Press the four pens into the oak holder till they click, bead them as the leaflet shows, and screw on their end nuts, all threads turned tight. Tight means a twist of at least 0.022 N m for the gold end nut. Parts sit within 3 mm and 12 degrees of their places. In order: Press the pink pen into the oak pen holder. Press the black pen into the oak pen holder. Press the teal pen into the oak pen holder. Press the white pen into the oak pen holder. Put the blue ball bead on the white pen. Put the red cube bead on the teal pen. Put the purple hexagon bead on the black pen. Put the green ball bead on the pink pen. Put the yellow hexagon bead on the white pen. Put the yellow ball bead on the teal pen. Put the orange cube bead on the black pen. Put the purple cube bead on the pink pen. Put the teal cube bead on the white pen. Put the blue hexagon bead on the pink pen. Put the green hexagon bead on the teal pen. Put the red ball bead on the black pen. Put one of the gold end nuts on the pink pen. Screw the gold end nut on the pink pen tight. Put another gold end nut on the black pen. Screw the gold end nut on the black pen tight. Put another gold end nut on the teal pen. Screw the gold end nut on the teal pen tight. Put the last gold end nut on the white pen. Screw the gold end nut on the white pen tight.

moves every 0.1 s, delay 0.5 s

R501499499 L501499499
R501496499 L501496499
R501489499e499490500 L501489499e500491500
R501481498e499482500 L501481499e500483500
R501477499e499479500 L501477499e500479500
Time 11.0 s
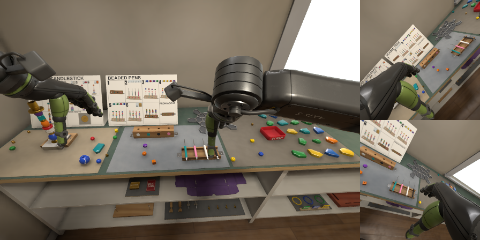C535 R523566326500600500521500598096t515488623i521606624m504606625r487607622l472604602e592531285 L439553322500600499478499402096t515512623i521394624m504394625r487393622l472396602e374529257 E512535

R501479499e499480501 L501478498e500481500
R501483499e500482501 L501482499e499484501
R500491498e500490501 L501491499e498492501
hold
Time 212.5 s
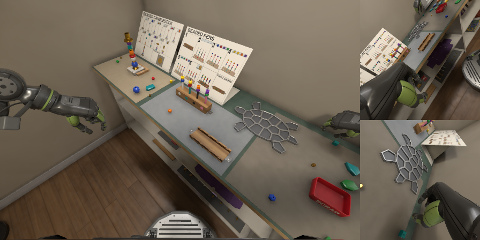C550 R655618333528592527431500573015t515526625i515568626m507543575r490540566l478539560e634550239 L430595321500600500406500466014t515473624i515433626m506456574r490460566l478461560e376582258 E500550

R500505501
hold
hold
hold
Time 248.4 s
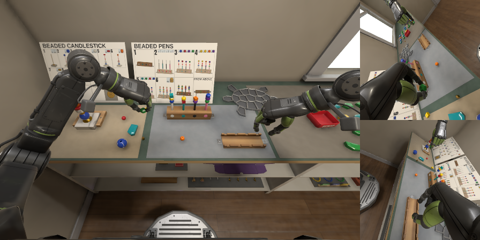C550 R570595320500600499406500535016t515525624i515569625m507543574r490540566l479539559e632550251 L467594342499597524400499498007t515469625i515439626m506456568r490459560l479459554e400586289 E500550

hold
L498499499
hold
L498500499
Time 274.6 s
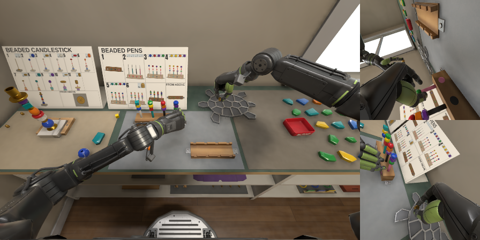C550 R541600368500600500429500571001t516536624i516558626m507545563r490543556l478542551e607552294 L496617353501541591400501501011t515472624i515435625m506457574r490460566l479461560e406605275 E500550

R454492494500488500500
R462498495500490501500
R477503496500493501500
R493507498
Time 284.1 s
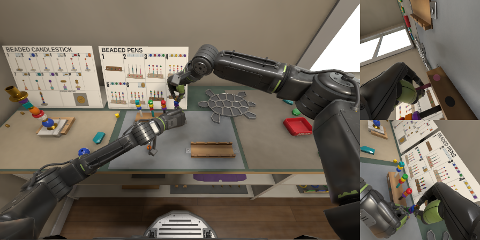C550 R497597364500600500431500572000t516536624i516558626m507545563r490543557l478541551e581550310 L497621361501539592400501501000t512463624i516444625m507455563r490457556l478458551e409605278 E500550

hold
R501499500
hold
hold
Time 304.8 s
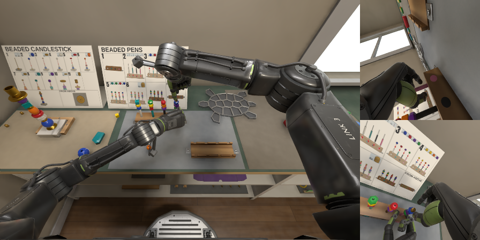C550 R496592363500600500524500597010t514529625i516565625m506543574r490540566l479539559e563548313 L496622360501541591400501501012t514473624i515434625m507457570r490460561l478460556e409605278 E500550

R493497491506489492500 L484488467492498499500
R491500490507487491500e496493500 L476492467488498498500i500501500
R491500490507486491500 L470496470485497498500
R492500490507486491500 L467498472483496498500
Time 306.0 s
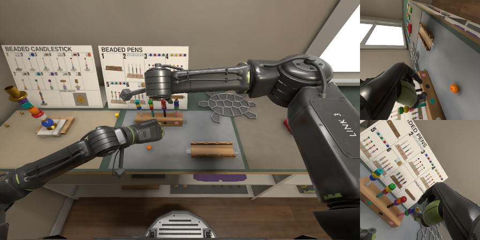C550 R490591357521594525481478596011t514528625i515565625m506543574r490540566l479539559e561543313 L473618332498573568400504492013t515473624i515434625m507456574r490460566l478461560e386591266 E500550

R497508493507486491500e499497499 L459500500482496498500
R497507494507486492500 L458499504483497498500
R498508494507486491500 L458500505483497498500
R499508495507486491500 L459501506482496498500
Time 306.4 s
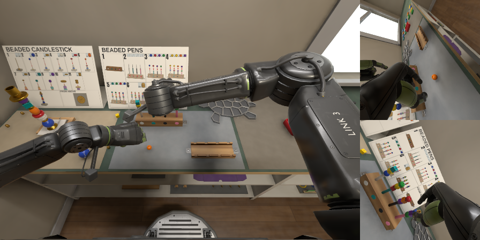C550 R487593354528587540458473587011t514528625i515565625m506543574r490540566l479539559e561542314 L456620324496589546401503485013t515473624i515434625m507456574r490460566l478461560e374577258 E500550

R499510495507486491500 L462504506482496498500
R500511496507486492500 L473510504488498498500
R500511496507486492500 L486517502495499499500
R500511495506486491500e507511501 L495517500
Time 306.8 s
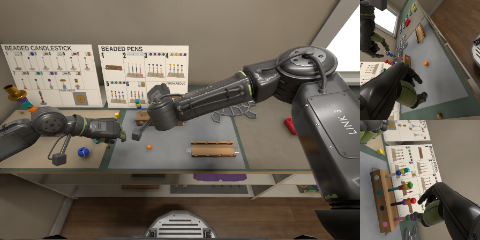C550 R485595352529578556437472572011t514528625i515565625m506543574r490540566l479539559e560539313 L437619324498598522402502479013t515473624i515434625m507456574r490460566l478461560e370565252 E500550

R500510495507486491500e511515501 L500512499
R501511496507486491500e512516500 L501506499
R501512496507486491500e511517499
R500511496507486491500e511516499 L501499499
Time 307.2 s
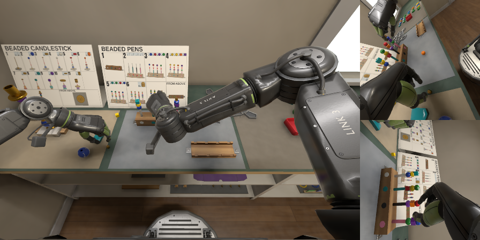C550 R485600351525567570419475554011t514528625i515565625m506543574r490540566l479539559e562539313 L423623326501600500403501475013t515473624i515434625m507456574r490460566l478461560e371566254 E500550

R500511496507486491500e509511498 Le500502500
R500510498507486492500
R501509499507486492500
R502511504505489493500
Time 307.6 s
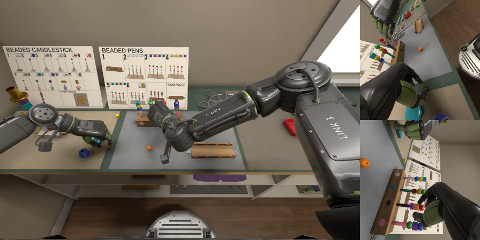C550 R484606350518556581407483532011t514528625i515565625m506543574r490540566l479539559e565546313 L422630326500600500403500474013t515473624i515434625m507456574r490460566l478461560e371568254 E500550

R501510510503493496500
R500509510502496498500
R501505509
R501502505500500500500
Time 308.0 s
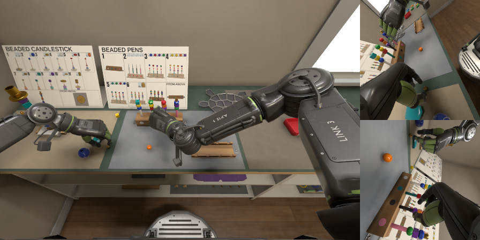C550 R483610349507545589401494510011t514528625i515565625m506543574r490540566l479539559e570550313 L422629326500600500403500474013t515473624i515434625m507456574r490460566l478461560e371568254 E500550

hold
hold
hold
L501500500
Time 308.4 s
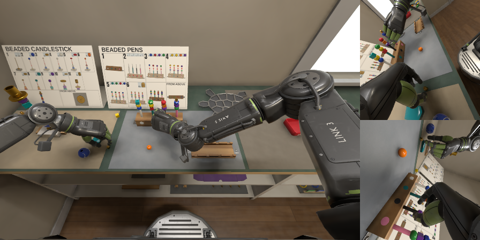C550 R483614353500540591400500500011t514528625i515565625m506543574r490540566l479539559e571551312 L422629326500600500403500474013t515473624i515434625m507456574r490460566l478461560e371568254 E500550

L502502501
L504503502
L504504501
L502504500
L501504499
L501504499
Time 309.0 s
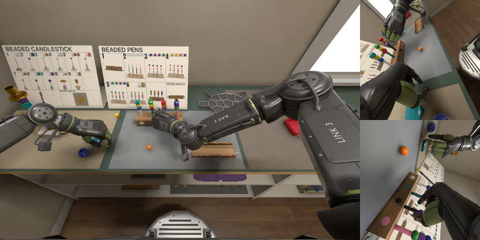C550 R483615354501541591400500501011t514528625i515565625m506543574r490540566l479539559e571552312 L422630326500600500403500474013t515473624i515434625m507456574r490460566l478461560e371568254 E500550

L500504499
L500504499
L501505499
L501505499
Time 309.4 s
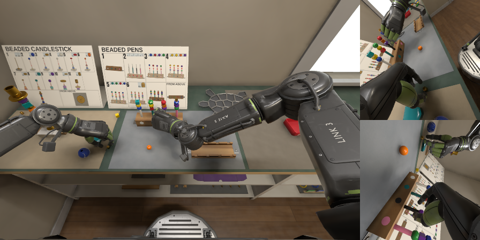C550 R483615354501541591400500501011t514528625i515565625m506543574r490540566l479539559e571552312 L423632327500600500403500474013t515473624i515434625m507456574r490460566l478461560e372570255 E500550

L501504500
L501499499t500501501
hold
hold
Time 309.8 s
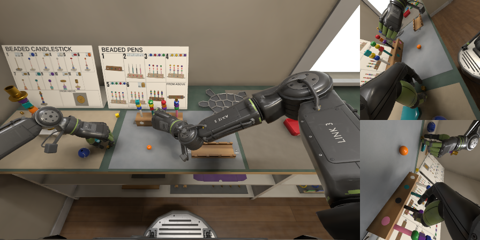C550 R483614354501541591400500501011t514528625i515565625m506543574r490540566l479539559e571552312 L422634327500600500403500474013t515473624i515434625m507456574r490460566l478461560e372571255 E500550

hold
hold
hold
Lt500495500i500504500
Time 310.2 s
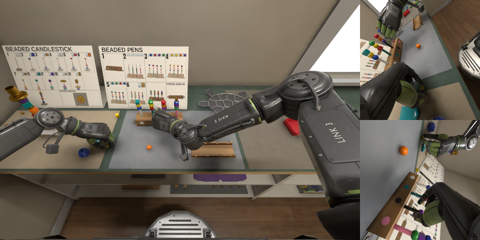C550 R483614354501541591400500501011t514528625i515565625m506543574r490540566l479539559e571552312 L422635327500600500403500474013t515473624i515434625m507456574r490460566l478461560e372572256 E500550

L501499499
Lt500494500i500505500
L501499500t500494500i500505500
Lt500494500i500505500
Lt500494499i501505500
Lt500494499i501505500
Lt500496499i500503499
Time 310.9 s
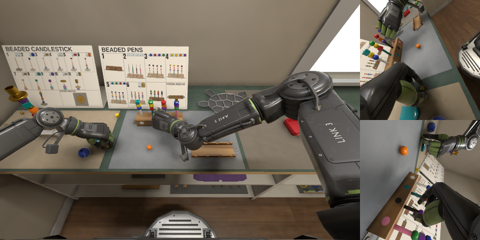C550 R483614354501541591400500501011t514528625i515565625m506543574r490540566l479539559e571552312 L422635327500600500403500474008t515470625i515437625m507456574r490460566l478461560e372571256 E500550

Lt501492497i501508497m500500498r500500497l501500498
Lt501490497i501509497m500500497
L501499499t501489497r500500497l501500497
Lt501490497m500500497r500500497l501500497
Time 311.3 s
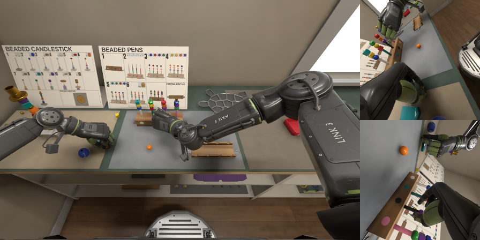C550 R483614354501541591400500501011t514528625i515565625m506543574r490540566l479539559e571552312 L422635327500600500403500474002t515465625i516441626m507456574r490460566l478461560e372571256 E500550

Li502509497m500500497r500500497
Lm500500497r500500497l501500498
Lm500500497r500500497l500500498
hold
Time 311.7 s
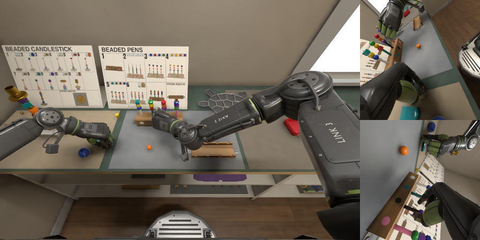C550 R483614354501541591400500501011t514528625i515565625m506543574r490540566l479539559e571552312 L422635327500600500403500474001t515465624i516442626m507456572r490460564l479461558e372571256 E500550

Lm500500497r500499497l500500498
L501497499
L501489499m500500497l500499498
L501478499
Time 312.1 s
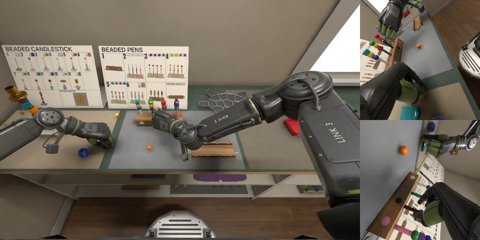C550 R483614354501541591400500501011t514528625i515565625m506543574r490540566l479539559e571552312 L423635327500600500403500474000t515464624i516442626m507456569r490460561l479461555e372571256 E500550

L506467502m500499498r500499499
L513459506500499500500
L524463512500497500500l500499499
L533472518500496500500r499499499
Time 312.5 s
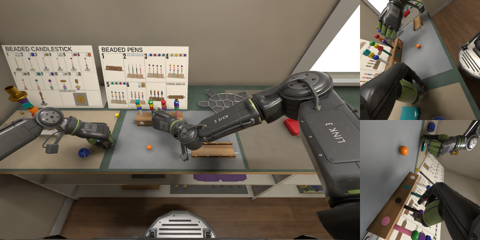C550 R483614354501541591400500501011t514528625i515565625m506543574r490540566l479539559e571552312 L423634327500600500403500474000t515464624i517442626m507456565r490459558l479461553e372571256 E500550

L538478521500495500500
L540480522500495501500
L540480522500495500500
L540480522500495500500
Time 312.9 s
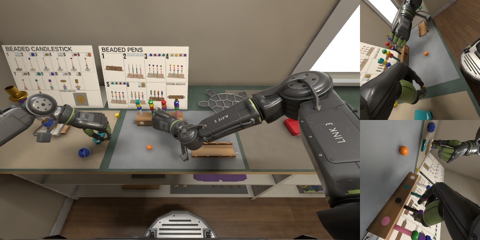C550 R483614354501541591400500501011t514528625i515565625m506543574r490540566l479539559e571552312 L426620329500600500404500473001t515464624i517442626m507455563r490458557l478460552e372568257 E500550

L540480521500495500500
L540480522501495500500e525495534
L539480522501495500500t502491498r500499500e527494533
L539480522500495500500e531495532
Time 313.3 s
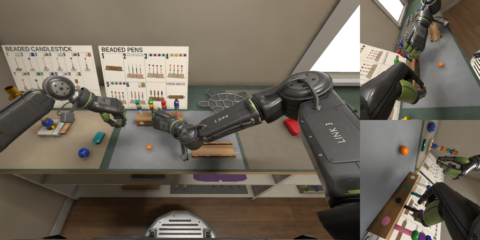C550 R483615354501541591400500501011t514528625i515565625m506543574r490540566l479539559e571552312 L443610339500600500406500466001t515464624i517442626m507455563r490458556l478459551e378573270 E500550

L540480521500495500500e533493531
L539481521501496500500
L535487519501496500500
L528494515501496500500
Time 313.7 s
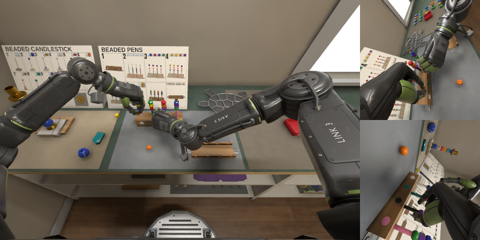C550 R483614354501541591400500501011t514528625i515565625m506543574r490540566l479539559e571552312 L460602349500600500409500459001t515464624i517442626m507455563r490458556l478459551e389573285 E500550

L516502508
L505505502
L500504499
hold
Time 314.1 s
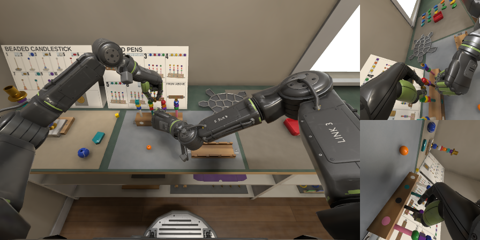C551 R482614354501541591400500501011t514528625i515565625m506543574r490540566l479539559e570552312 L477594359500600499412499453001t516464625i517442626m507455563r490457556l478459551e403570299 E500550

hold
hold
R501500503
R500501506
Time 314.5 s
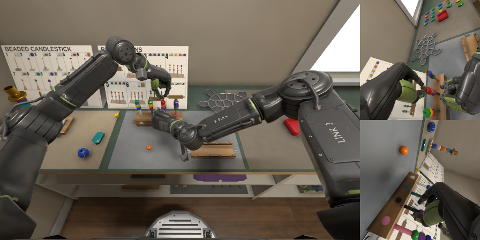C551 R482614354501541591400500501011t514528625i515565625m506543574r490540566l479539559e570552312 L483595362500600500413499451001t516464625i517442626m507455563r490457556l478459551e410569303 E500550

R500503509 L500499500
R500504511
R501503511
R501503509
R500502505
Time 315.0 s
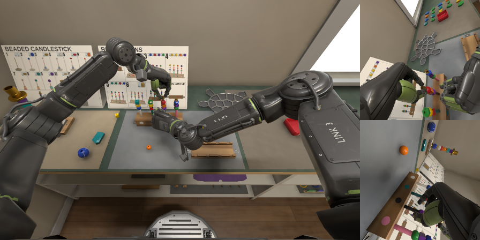C550 R482614355501541591400500501011t514528625i515565625m506543574r490540566l479539559e570552312 L483596362500600500413500451001t516464625i517442626m507455563r490457556l478459551e410569303 E500550

R500501503
hold
hold
hold
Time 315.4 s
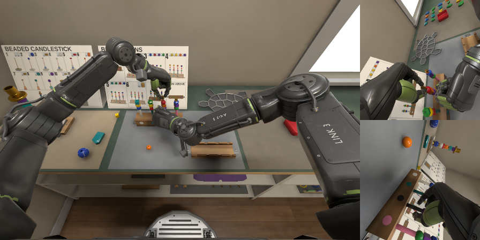C551 R482616360501541591400500501011t514528625i515565625m506543574r490540566l479539559e570553312 L483596362500600500413500451001t516464625i517442626m507455563r490457556l478459551e410569303 E500550

Rt501507500i501495500
hold
Ri500495500
Rt500506500i500495500
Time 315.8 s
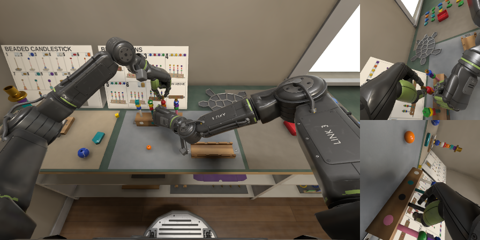C551 R482617362501541591400500501011t514528625i515565625m506543574r490540566l479539559e570554312 L483596362500600500413500451001t516464625i517442626m507455563r490457556l478459551e410569303 E500550

Rt499505500i500495500
Rt500501499i501495500
Rt500507497i501494498
Rt502519493i503483493m500500497r500501498l500500498
Rt503530487i505474487r500500497
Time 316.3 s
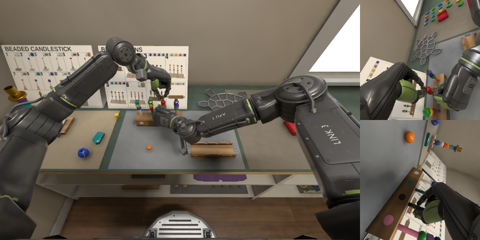C551 R482617362501541591400500501002t515535625i516561626m506543574r490540566l479539559e570554312 L483596362500600500413500451001t516464625i517442626m507455563r490457556l478459551e410569303 E500550

Rt504531485i506471485m500500497l501500497
Rt504531485m500500497r500500497
Rt504530486m500500497r500500497l501501498
Rm500500497l500500498
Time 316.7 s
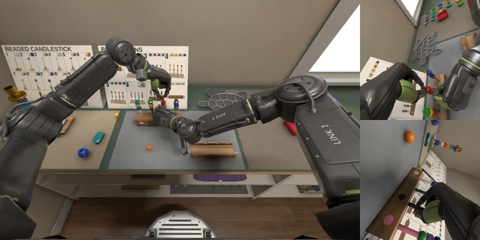C551 R482617362501541591400500501000t515536624i516558626m506543574r490540566l479539559e570554312 L483596362500600500413500451001t516464625i517442626m507455563r490457556l478459551e410569303 E500550

Rm500500497r500500497l500500498
hold
R501497499m500500497r500501497l500501498
R500495499
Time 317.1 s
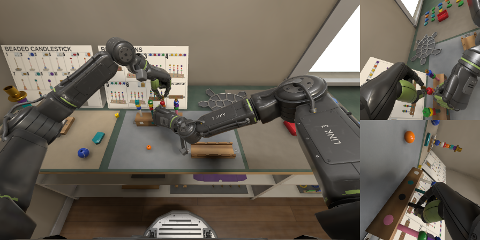C551 R482617362501541591400500501000t515539624i516557625m506543570r490540562l479539556e570554312 L483596362500600500413500451001t516464625i517442626m507455563r490457556l478459551e410569303 E500550

Rm500500497l500501498
R500500499
R501503499m500501498r499501499l500501499
R501505499
R501505499e498503500
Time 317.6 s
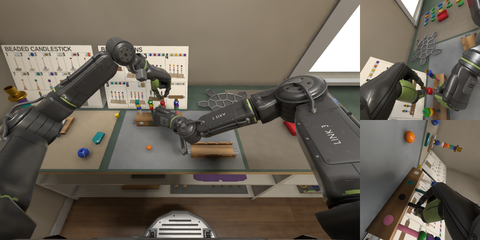C551 R482617362501540591400500501000t515539624i516557625m506544567r491540559l479540554e570554312 L483596362500600500413500451001t516464625i517442626m507455563r490457556l478459551e410569303 E500550

R501507498m500501499r500501499l500501499e498504500 L501499499
R501509498e497506500
R501511498
R501512498
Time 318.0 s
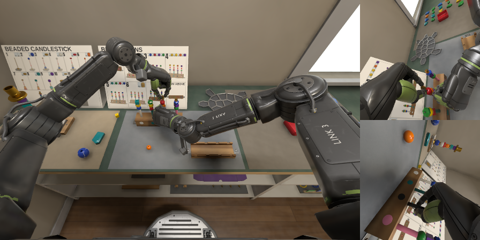C551 R482617362501540591400500501000t515539624i516557625m506544564r490541557l479541552e570554312 L483596362500600500413500451001t516464625i517442626m507455563r490457556l478459551e410569303 E500550

R500512498
hold
hold
hold
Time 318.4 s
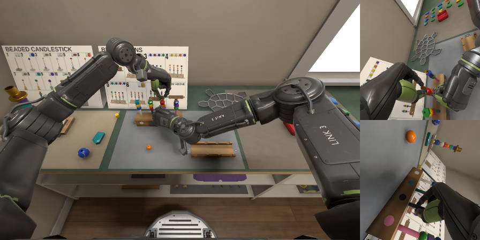C550 R482618362501539592400499501000t513539624i516557625m506545563r490542556l478542551e569556312 L483596363500600500413500451001t516464625i517442626m507455563r490457556l478459551e410570303 E500550

R500509498
R500507498
R500506498 Lt503491497
hold
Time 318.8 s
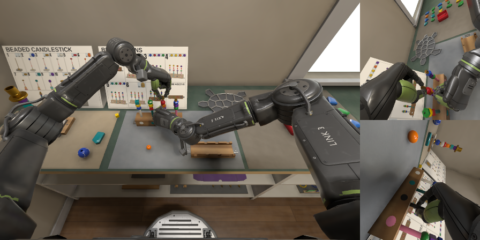C550 R482619363501539592400499501000t511539624i516557625m507546563r490542556l478542551e569557313 L483596363500600500413500451001t516464625i517442626m507455563r490457556l478459551e410570304 E500550

hold
L499500499
R500505498 L498502500t500491498
R500504498 L498502500
L499502500
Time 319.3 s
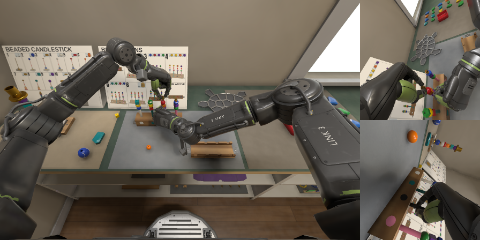C550 R482619363501539592400499501000t512539624i516557625m507546563r490542556l478542551e569556313 L483596363500600500413500451001t517464625i517442626m507455563r490457556l478459551e410570303 E500550

hold
Rt506530486r500501500
R500504498
hold
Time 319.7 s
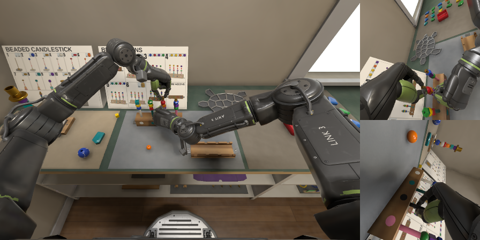C550 R482619362501539592400499501000t512539624i516557625m507546563r490542556l478542551e569556312 L482597363500600500413500451001t518465625i517442626m507455563r490457556l478459551e410570303 E500550

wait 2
L500501499t500491497i501510497
L500503499
L500504499
L500503500500504500500
L500502500500512500500
L500500499500497500500
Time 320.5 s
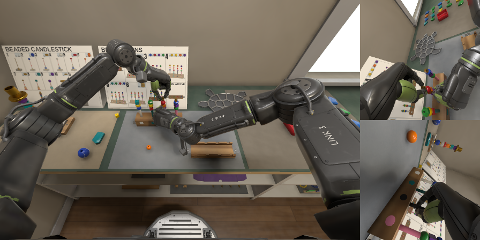C550 R482619362501540592400499501000t512539624i516557625m507546563r490543556l478542551e569556312 L482597363500600500413500451001t517465625i517442626m507455563r490457556l478459551e409570303 E500550

hold
hold
hold
hold
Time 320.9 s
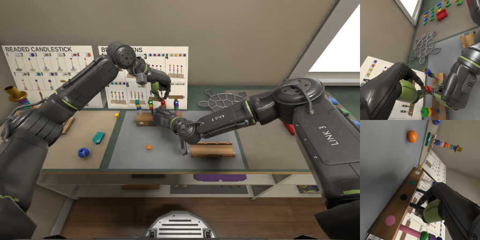C550 R482619362501540592400499501000t512539624i516557625m507546563r490543556l478542551e569556312 L482598363500600500412500453001t517465625i516442626m507455563r490457556l478459551e410571303 E500550

Lt499491497
L499501499500505500500
L499501499500512500500
L500501500500517500500
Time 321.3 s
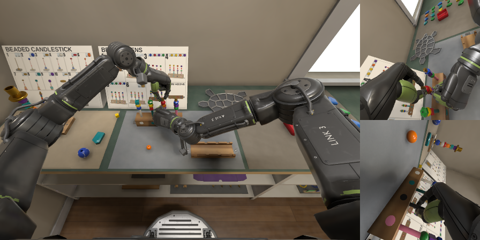C550 R482619362501540592400499501000t512539624i516557625m507546563r490543556l478542551e569556312 L482598363500600500413500450001t517465625i516442626m507455563r490457556l478459551e409571303 E500550

L500500500500519501500
Rt505530486 L500500500500520501500
L500501499500520500500
L500501499500519500500
L499500500500519500500
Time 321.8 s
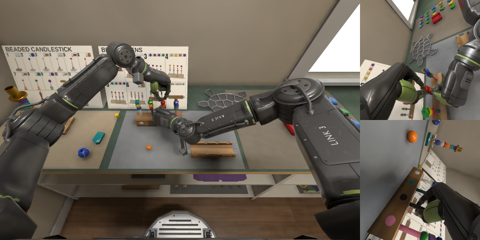C550 R482619362501540592400499501000t512539624i516557625m507546563r490543556l478542551e569556312 L482599363500600500408500461001t516465625i516442626m507455563r490457556l478459551e410571303 E500550

L500500500500519500500
L500501499500519501500
L500500499500515501500
hold
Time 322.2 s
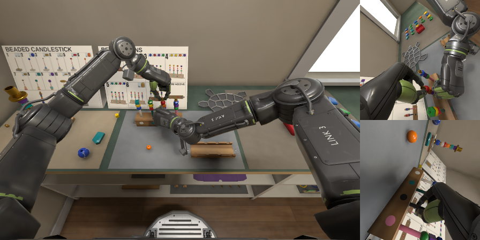C550 R482619362501540592400499501000t512539624i516557625m507546563r490543556l478542551e569556312 L482599363500600500401500489001t516465625i516442626m507455563r490457556l478459551e415570306 E500550

L500500499500502500500
hold
hold
Lt500495499i500505498
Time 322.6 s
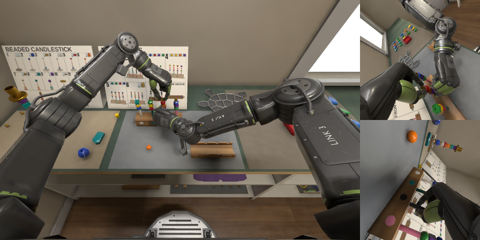C550 R482619362501540592400499501000t512539624i516557625m507546563r490543556l478542551e569556312 L482599363500600500401500517001t516465625i516442626m507455563r490457556l478459551e421567309 E500550

Lt501500500i500501500
Lt500502500i500498500
Lt500504500i500496500
Lt499506499i499494499m500500502r500501502l500501501
Li499494500m500499504r500500504l501503503
Lt499502500i499497500m500501507r500501504l501502505
Lm499501504
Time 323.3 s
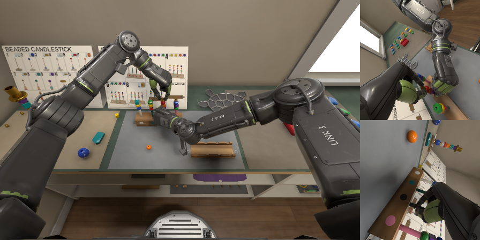C550 R482619362501540592400499501000t512539624i516557625m507546563r490543556l478542551e569556312 L482599363500600500402500521002t516465625i516442626m507455563r490457556l478459551e423567309 E500550

L499500500500489500500t500499500m499502505r500503504
L499500500500469500500m500501504r500502505l500500502
L500499499500455500500m500501504e467510484
L500499499501451499500m500500502l500500502
